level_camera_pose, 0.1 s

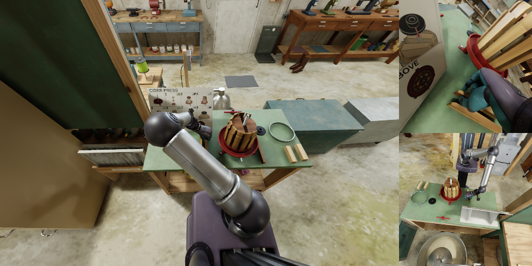R 40 738 503, 0 100 0, 100 0 2, 8, tips 15 31 124, 15 63 126, 6 43 74, -10 40 66, -22 39 60. Base. Camera 772, 0 81 59, 100 0 0
R510684376500600500600500502008t500500500i500500500m500500500r500500500l500500500 B500500500

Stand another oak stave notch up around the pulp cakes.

R510687376500600500600500503001t500504500i500494500m500500499
